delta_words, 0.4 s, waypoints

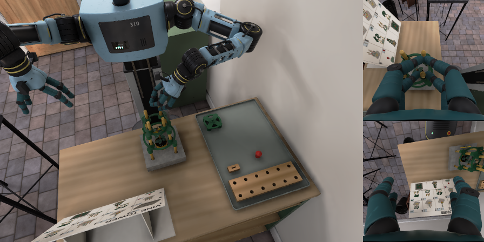R -441 505 453, 0 100 0, 99 0 16, 112, tips 19 -66 131, 19 66 131, -19 66 131, -19 -66 131. L -135 651 554, -67 71 -21, -28 1 96, 0, tips 19 7 130, 19 -6 130, -19 -13 132, -19 11 132. Base. Camera 951, -5 81 59, 100 6 0

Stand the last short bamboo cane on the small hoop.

R right 0t500500500i500500500m500500500r500500500 L down 12 tipaway 0t500498499i500503498m500507497r500493497 B501501500
